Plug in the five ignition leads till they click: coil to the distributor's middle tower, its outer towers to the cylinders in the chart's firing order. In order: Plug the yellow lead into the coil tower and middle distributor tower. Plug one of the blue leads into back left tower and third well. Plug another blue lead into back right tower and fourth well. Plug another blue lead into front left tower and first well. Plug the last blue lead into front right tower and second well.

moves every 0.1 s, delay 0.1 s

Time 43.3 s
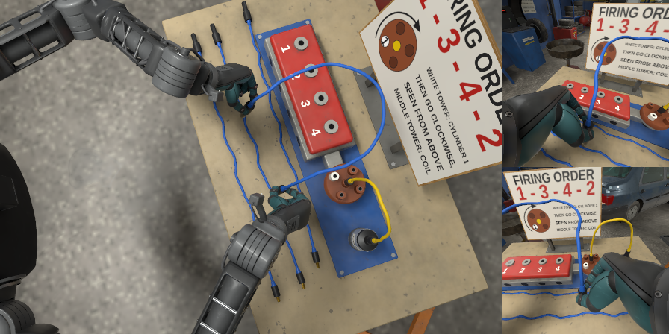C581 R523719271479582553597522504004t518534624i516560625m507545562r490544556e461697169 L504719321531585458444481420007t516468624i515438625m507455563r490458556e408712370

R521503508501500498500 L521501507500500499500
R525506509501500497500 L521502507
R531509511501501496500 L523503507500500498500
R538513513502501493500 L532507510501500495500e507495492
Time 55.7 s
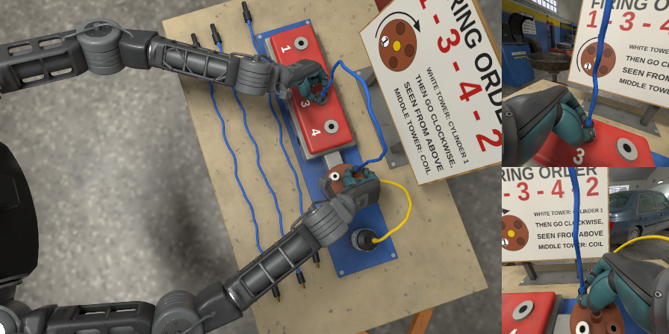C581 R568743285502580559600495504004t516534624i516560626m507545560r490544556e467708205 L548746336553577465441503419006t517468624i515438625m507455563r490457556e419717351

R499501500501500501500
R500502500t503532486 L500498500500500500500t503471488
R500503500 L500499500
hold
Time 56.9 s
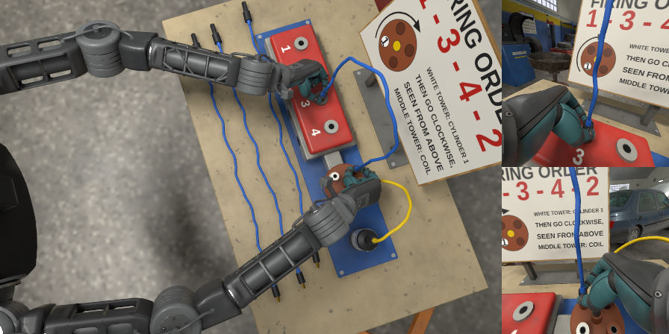C581 R569743285501580559600495504004t515534625i516560626m507545560r490544556e467708206 L548746336552578465441503419007t517469624i515439625m507455563r490457556e419716351

hold
hold
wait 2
R500500500500500500500
hold
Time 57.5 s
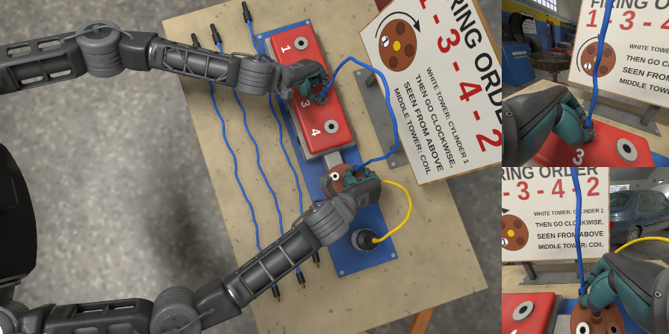C581 R569743285502581559600495504004t515534625i516560626m507545560r490544556e467707206 L548746336552578465441503419007t517469624i515439625m507455563r490457556e419716351

Lt504470487i505528487
R501500500
Rt503531486i506469485m500500502 Lt502480493i503519493
Rt502520492i504480491m500498503r500498503 Lt500495499i500505499
Rt501502498i501498498m500499506r500499505 Lt499502500i499499500
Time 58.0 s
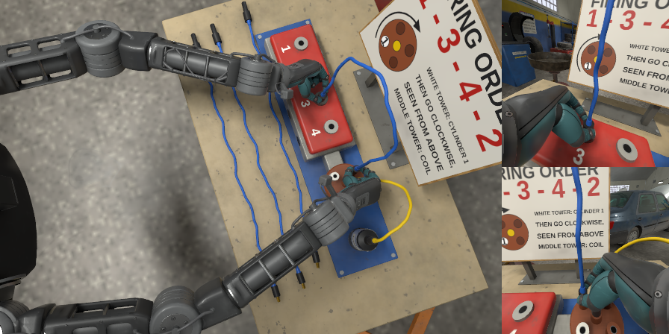C581 R569743285502581558600495504004t515534625i516560626m507545561r490544556e467707206 L548746336552578465441503419007t517469624i515438625m507455563r490457556e419716351

Rt500492500i499508500m500500509r500498507 Lt500503500i500497500
Rt500492500i498509500m500500510 Lt500507500i500494500m500500501r500501501
Rt500492500i498509500m500500510r500499505 Lt499508500i500493500m500501505r500502505
Rt500497500i499503500m500501510r500499504 Lt499505500i500495500m499501506r500503506
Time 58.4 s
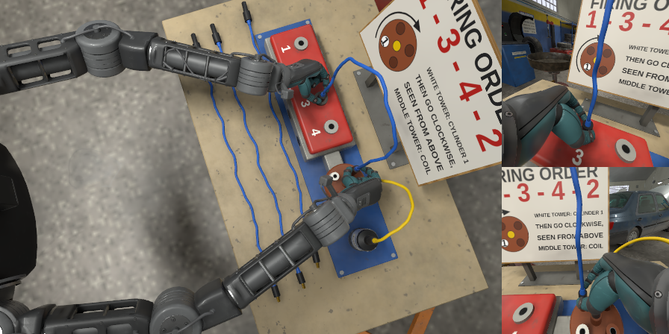C581 R569742285503581559600494504015t515525624i515568625m507541567r490541563e467707206 L548745335553577465441503419017t516475624i515432625m507456564r490458557e419716351

Rm499502512 Lm499500506r500502507
Rt500501500i500499500m499504513 Lm499500506r500501505
Rm499505512 Lm500500502r500500504
R500503499m500506511 L499498501t499499500m500500502
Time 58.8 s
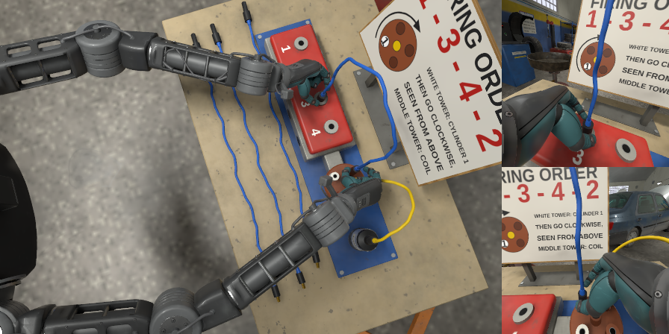C581 R569741285503581559600494503015t515525624i515569625m506540571r490540566e467707205 L548745335552577465441503419020t516477624i515429625m506456571r490460565e419716351

R500494493501499502500m499507511 L496492503m500500502
R498485487m499507511 L493486505
R495477484 L492483506m500500502
R489474485m500504505 L492483506
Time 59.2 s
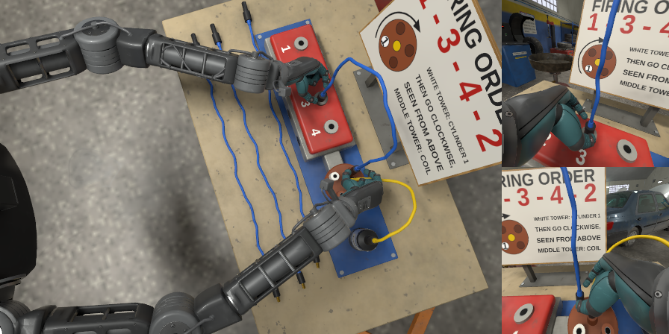C581 R568737282501581559600495504017t515525624i515569625m506546581r490540566e467705199 L546742337552578465441503419019t515477624i515429625m506457573r490460566e417716355

R484476486m500503503 L493485505m500500501
R481480489m500501501 L495488503
R482486493m500497495 L496492503
R487492496m500495494 L497495502
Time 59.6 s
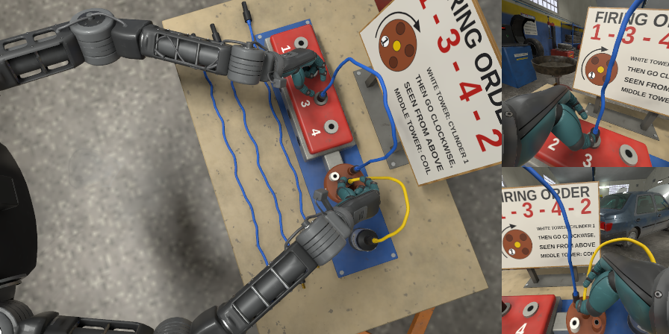C581 R561728276501580560600495504019t515525624i515569625m506549584r490540566e466703188 L543736339553577465441503419019t515477624i515429625m506457574r490460566e416715358

R494497499m500497493
L500499500
Rm500499498
Rm500499498
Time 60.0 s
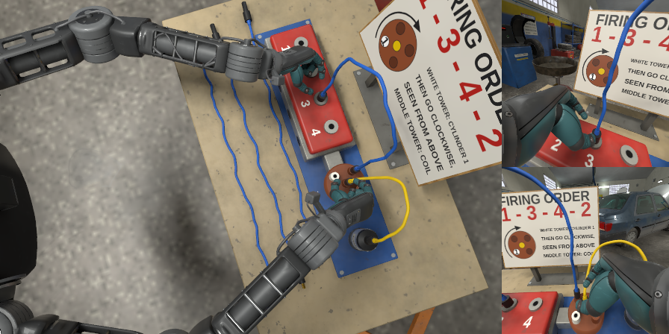C581 R559726276501580560600496504017t515525624i515568625m506545577r490540566e466703186 L543735339552577465441503419019t515477624i515429625m506457574r490460566e415715359

R496499499499500500500 L496499499501500501500
R486496496496500500500 L485497495503501502500
R475493492493499499500m500499499 L472494491506502504500
R463491487489498499500 L460492488508503506500e485500523
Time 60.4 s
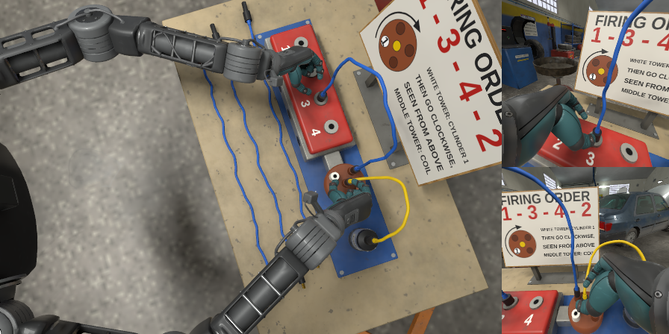C581 R555725275501582557600496504016t515525624i515568625m506544575r490540566e465701181 L539734338551579467441504420019t515477624i515429625m506457574r490460566e413716362

R459492483486498498500 L453492487510504508500e485495524
R465496481483498498500 L454494494512505510500e486493522
R474502479482498498500 L459498502514506511500e488493518
R483508478482497498500 L468502511515506512500e490491515
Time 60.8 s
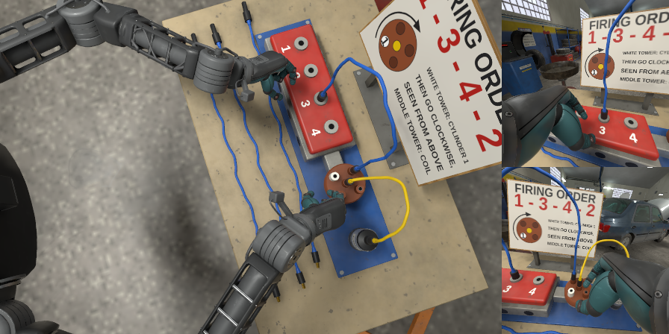C581 R540724266503592538599493508016t515525624i515568625m506544575r490540566e462697171 L520731335539589477435509424019t515477624i515429625m506457574r490460566e407714372

R489510477482497498500 L474505515515506512500
R491512477482497498500 L478507518515506512500
R492512477482498498500 L478508519515506512500
R491514477482498498500 L478508519515506511500
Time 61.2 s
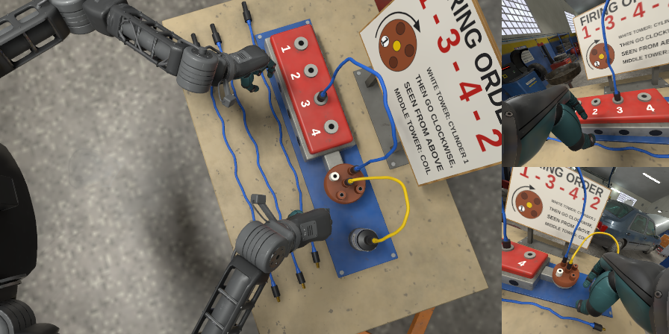C581 R535729254506599510599492514016t515525624i515568625m506544575r490540566e460695168 L507734343520598498426514434019t515477624i515429625m506457574r490460566e403710376

R491513477482498498500 L478508520515505511500
R491512476483497498500 L478508519514505512500
R492513477483497498500 L479508518514506512500
R492514477482498498500 L479509519515506511500e492491509
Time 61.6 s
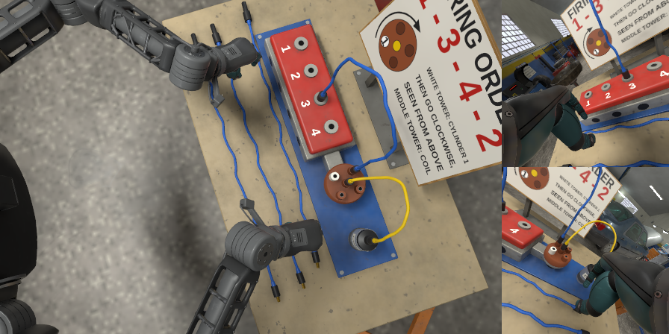C581 R532734245509599489598493519016t515525624i515568625m506544575r490540566e459694165 L498737350507599515420514442019t515477624i515429625m506457574r490460566e400708380

R491514477482498497500 L478509519515506511500
R491514477482498497500 L478509519515505511500
R491514477482498498500 L478509518514505511500
R492514476482498498500 L478510519514505511500
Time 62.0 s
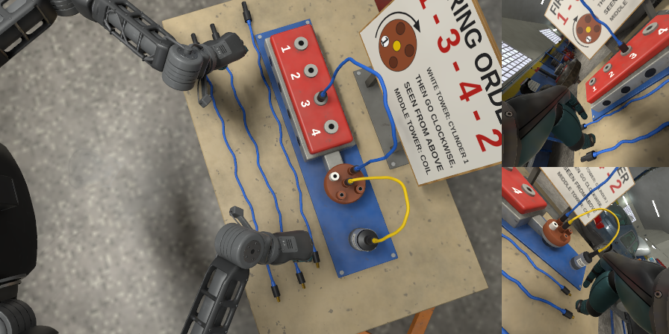C581 R528739234514592464597494523016t515525624i515568625m506544575r490540566e458694163 L488741359493593536413512452019t515477624i515429625m506457574r490460566e396706384

R491514477483498498500 L478510519515506511500
R490517477483498498500 L477511518515506511500
R490520476482498498500 L476515518515505511500
R489526476483498498500 L476522517514505511500
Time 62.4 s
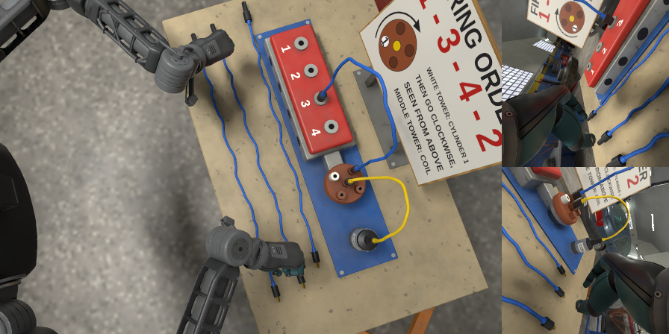C581 R525746223519579442596497528016t515525624i515568625m506544575r490540566e456696160 L478745368483581556408507462019t515477624i515429625m506457574r490460566e391705388

R489529478485498498500 L477527515513505510500e490503506
R490529483489498498500 L480529511510504508500e492505504
R491524488492499499500 L485525507507503506500e495505502
R494518491494500499500 L490519504505502504500
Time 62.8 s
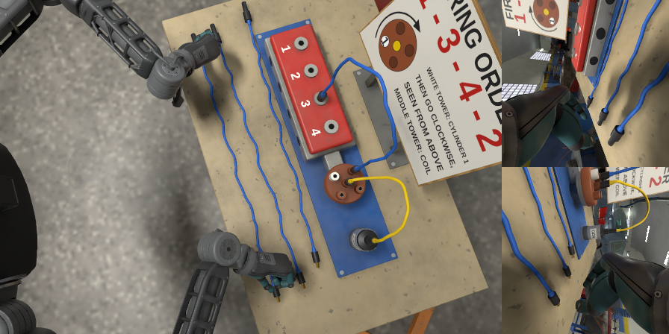C581 R520758214523565428595500531016t515525624i515568625m506544575r490540566e455699159 L468757374477567571405500469019t515477624i515429625m506457574r490460566e387707390

R497511494496500499500 L494512503503501502500
R498506497 L497506502
hold
R500500500 L500500500
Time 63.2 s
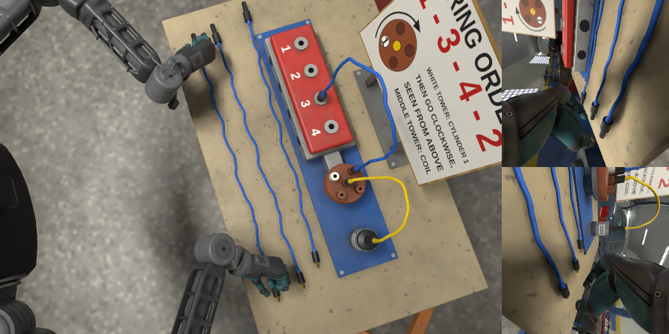C581 R519761212524563426595501531016t515525624i515568625m506544575r490540566e455700159 L466760375476564573405499470019t515477624i515429625m506457574r490460566e386708390

hold
hold
hold
R502508500500499499500 L500508500501500499500
R504517499 L500517501502499499500
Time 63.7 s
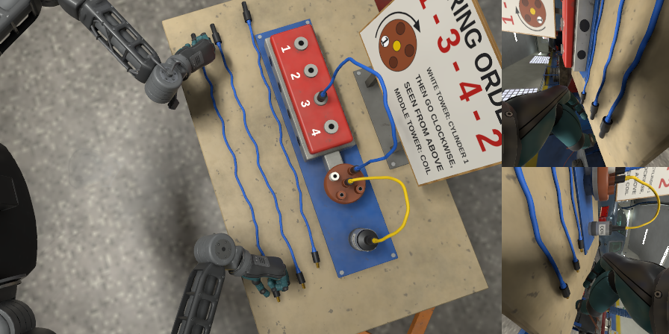C581 R520762212524562426595500531016t515525624i515568625m506544575r490540566e455701159 L466761375477564573405500469019t515477624i515429625m506457574r490460566e386709390

R503521499500499499500 L500522500
R501519499 L500520500
R500516500 L500516500500500499500
R500511500 L500511500
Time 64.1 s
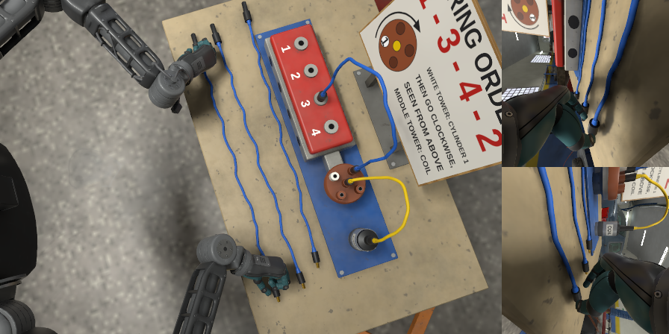C581 R520770211525562426595499532016t515525624i515568625m506544575r490540566e456704160 L466769375476563574405501469019t515477624i515429625m506457574r490460566e387713388

R500507500 L500507500
R500504500 L500505500
R500502500
hold
